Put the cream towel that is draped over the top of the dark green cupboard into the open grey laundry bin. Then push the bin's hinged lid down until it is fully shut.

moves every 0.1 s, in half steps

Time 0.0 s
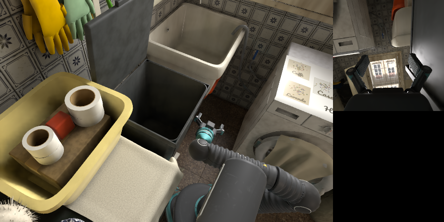C552 R566686382540538584412490547096e632676298

hold
R502500497498498503500
R503498492495494508500
R504496486489490514500
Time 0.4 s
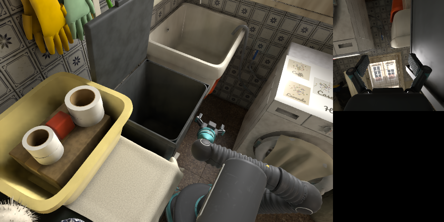C552 R566686381536542584411487544096e633677297

R507496478483484520500
R506494471480482525500
R503490469479482527500
R495488466475484525500
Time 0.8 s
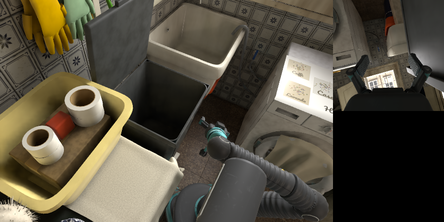C552 R567685375517559579409477536096e640682292

R488486462471486520500
R482486458468490518500
R475486456465492514500
R472482450464492513500
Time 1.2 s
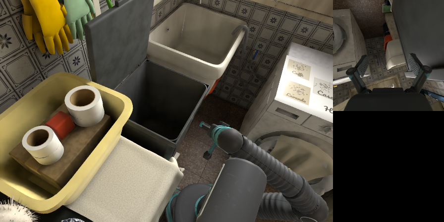C552 R563681366503577564410475535096e639682290

R472478443464492513500
R472478443469492511500
R471480449473492509500
R477488465481494507500
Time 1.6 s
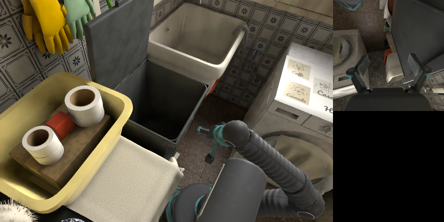C552 R557677354493589546409475534096e635679294

R491496485492498502500
hold
R499500502
hold
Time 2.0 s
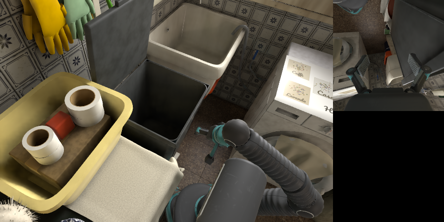C552 R557676353493589544409476534096e634678294

R500496500
R500482500e498482499
R500466500e499464497
R500454500e498454499
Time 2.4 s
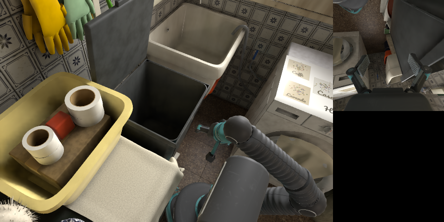C552 R557671353493589544409476534096e634674294

R500446500e494454501
R500452500e496456500
R500458500e498458499
R500460500e500460500
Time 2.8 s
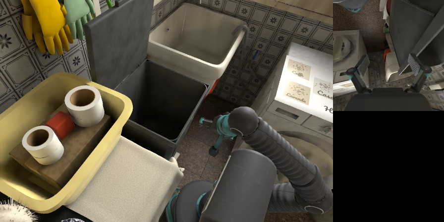C552 R557661353493589544409476534096e633665295

R500460500e500460500
R500468500e504462498
R500484500e506474494
hold
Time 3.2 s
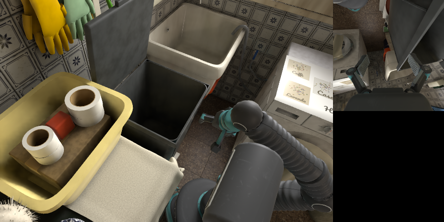C552 R557656353493589544409476534096e634657294

hold
hold
hold
R488500493492502505500
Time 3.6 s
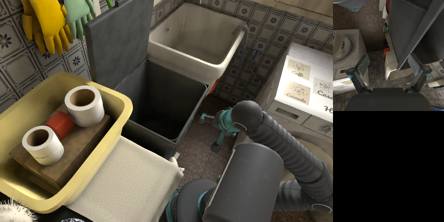C552 R556656353492590543409475535096e634657294

R474500486484504507500
R459498479475506510500
R446498473469506511500
R436496467465506511500
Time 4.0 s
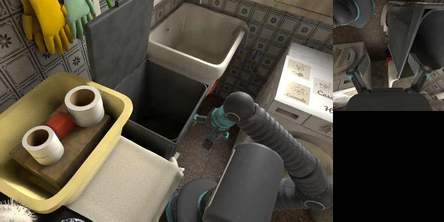C552 R547655348487596526413477543096e627654295

R429494463464504513500
R427492459464504513500
R426490456462506512500
R423490454461506509500
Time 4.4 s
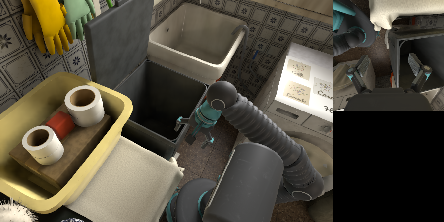C552 R531653339480598500417483553096e616649300

R421490453461504509500
R417494448462504507500
R417498441464506505500
R417508434467506503500
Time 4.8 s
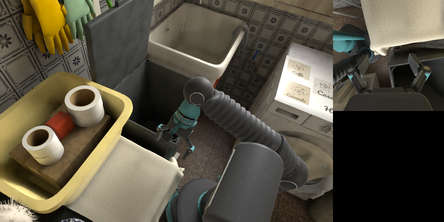C552 R513653327476594476419495559096e606646307

R420518428474506500500
R427530428485504498500
R438536433498502496500
R455532448504500498500
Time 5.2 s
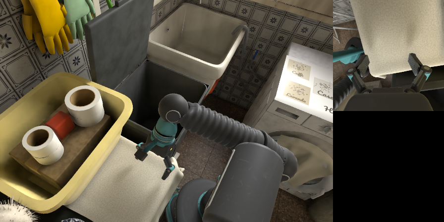C552 R499659312479593470421501561096e599644313

R472522466506500499500
R486510484
hold
R500500500
hold
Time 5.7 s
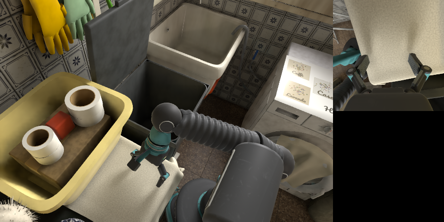C552 R496661309479594472421500561096e597644314

hold
R500504500
R500510500
R500512500
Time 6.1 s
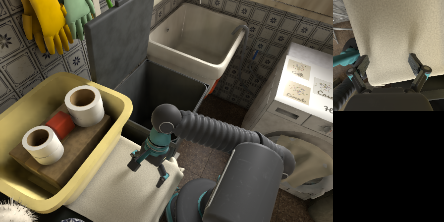C552 R496663309479594472421500561096e597644314

R500512500
R500510500
R500510500
R500512500
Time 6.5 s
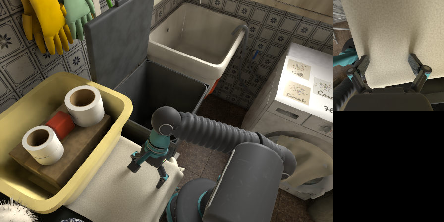C552 R496665309479594472421500561096e598644314

R500512500
R502512501
R500500500
hold
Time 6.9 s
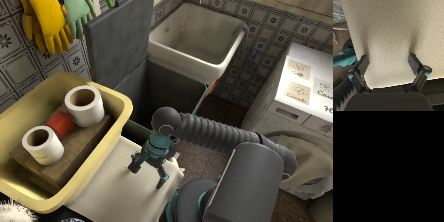C552 R496666309479594472421500561096e599644314

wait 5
R500500500500500500490
R502498501502500501490
R502498501502500501490
hold
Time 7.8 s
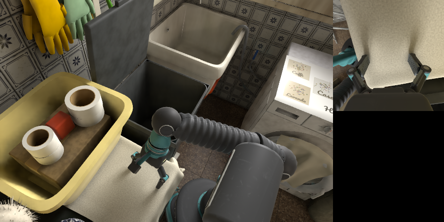C552 R496665309478594472421500561091e599644314

R498502499500500500490
R498504499500500500490
R497506501500500500490
R497508501502500501490
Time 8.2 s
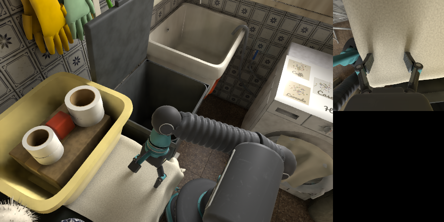C552 R497664309479594471421501561076e598644314

R497510501502500501490
R497512501501500503490
R496510502501500503490
R496510502503500502490
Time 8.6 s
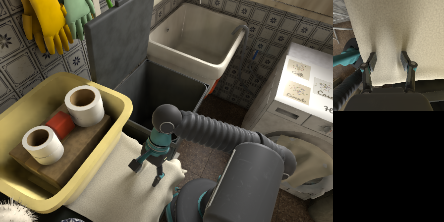C552 R497663309479593471421501561061e598644314

R497510501503500502490
R497510501502500501490
R496510502502500501490
R496512502503500502490
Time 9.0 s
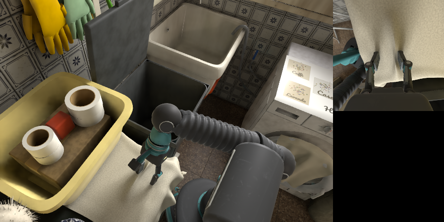C552 R497663310480594471421502561044e597644314

R497512501502500504490
R497514501501500503490
R497514501502500501490
R496514500503500502490
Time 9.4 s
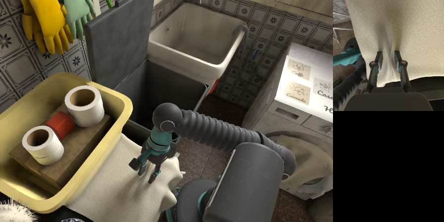C552 R497662309479593471421501561028e598644314

R494514501503500502490
R496514502502500501490
R497516501502500501490
R497514501502500501492
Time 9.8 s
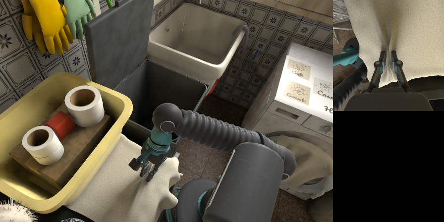C552 R497662309479593471421501561011e598644314

R496514502502500501494
R499510502
hold
R499508502
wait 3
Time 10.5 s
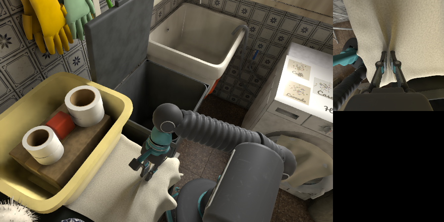C552 R497662310478593471421500561007e598644314

R494504499494502501500
R488498497487504501500
R478484493478508505500
R470470488471510508500
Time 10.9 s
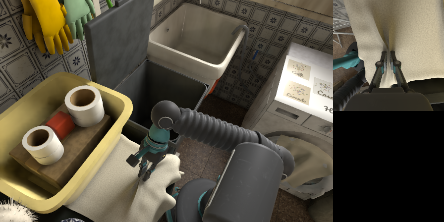C552 R494661309476590464423505563007e596644314

R458456483469512511500
R450446478470514514500
R448438477471516512500
R451432476472516511500
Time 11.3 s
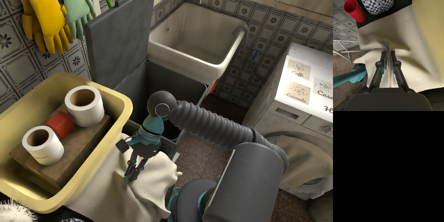C552 R484650304465578448428513568007e591644315

R458430476471518508500
R468422475471516508500
R473420479477512507500
R475418484481506507500
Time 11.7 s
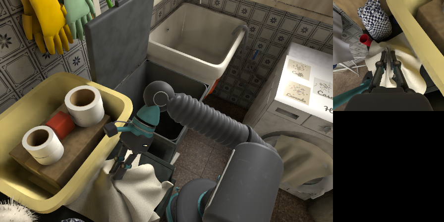C552 R477634300455566439435523573007e584644316

R472418487489502507500
R470420491492502509500
R467420496495506511500
R471418501498510515500
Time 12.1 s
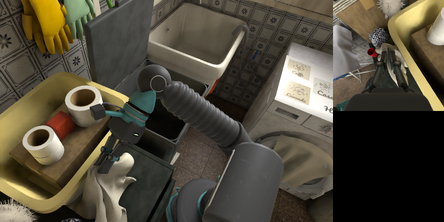C552 R470616298450560437436523573007e571645319

R478414501496512518500
R488414500494510520500
R492432502494508517500
R496448500493508515500
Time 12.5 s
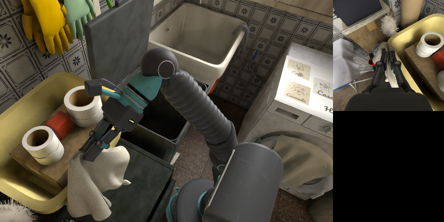C552 R467600298439551440439517577007e559648321

R500470500
hold
R497500501499500502500
hold
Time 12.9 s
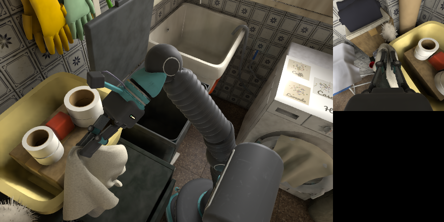C552 R466596298436548440440517578007e557648322

hold
hold
hold
hold
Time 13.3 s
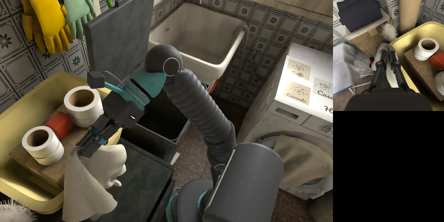C552 R466596298436548440440517578007e558648322

hold
hold
hold
hold
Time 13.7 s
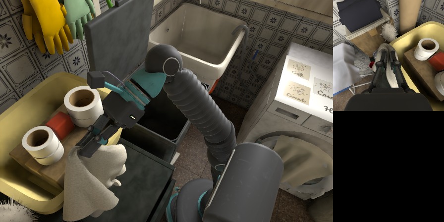C552 R466596298436548440440517578007e558648322

hold
hold
hold
hold
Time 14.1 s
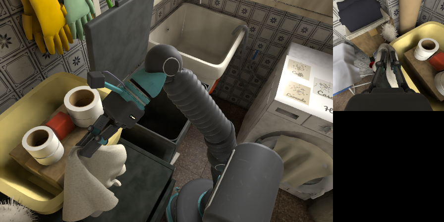C552 R466596298436548440440517578007e558648322

hold
hold
hold
hold
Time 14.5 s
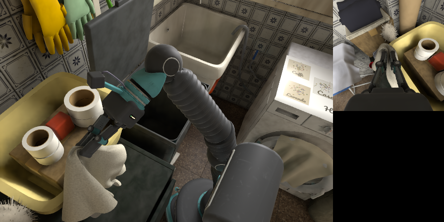C552 R466596298436548440440517578007e558648322

hold
hold
hold
hold
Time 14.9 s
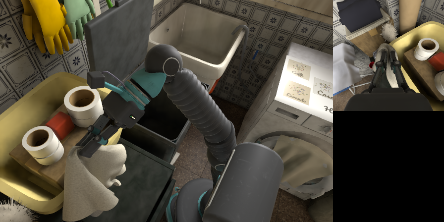C552 R466596298436548440440517578007e558648322

hold
hold
hold
hold
